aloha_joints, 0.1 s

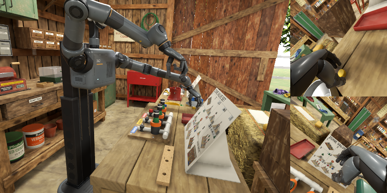R joints 137 61 -122 112 96 -45 64, 608 -79 335, 0 0 -100, 98 18 0, 37, tips 17 20 124, 26 74 125, 6 74 124, -13 41 66. L joints 41 66 -44 66 88 -45 -18, 667 485 34, -1 1 -100, -96 27 1, 39, tips 17 -19 124, 26 -75 124, 6 -75 125, -13 -40 67. Torso joints 669. Base. Camera 784 -913 431, -36 90 -25, 92 38 4
[0.713, 1.154, -0.770, 1.144, 1.541, -0.786, -0.306, 0.41, 0.017, -0.019, 0.124, 0.026, -0.075, 0.124, 0.006, -0.075, 0.125, -0.013, -0.040, 0.067, 2.388, 1.068, -2.138, 1.953, 1.673, -0.785, 1.109, 0.39, 0.017, 0.020, 0.124, 0.026, 0.074, 0.125, 0.006, 0.074, 0.124, -0.013, 0.041, 0.066, 0.669, 0.000, 0.000, 0.000]

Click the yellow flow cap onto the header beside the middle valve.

[0.713, 1.153, -0.770, 1.142, 1.542, -0.786, -0.307, 0.42, 0.017, -0.019, 0.124, 0.026, -0.075, 0.125, 0.006, -0.075, 0.125, -0.013, -0.040, 0.067, 2.391, 1.062, -2.142, 1.957, 1.660, -0.785, 1.124, 0.39, 0.017, 0.020, 0.124, 0.026, 0.074, 0.125, 0.006, 0.073, 0.125, -0.013, 0.041, 0.066, 0.669, 0.000, 0.000, 0.000]
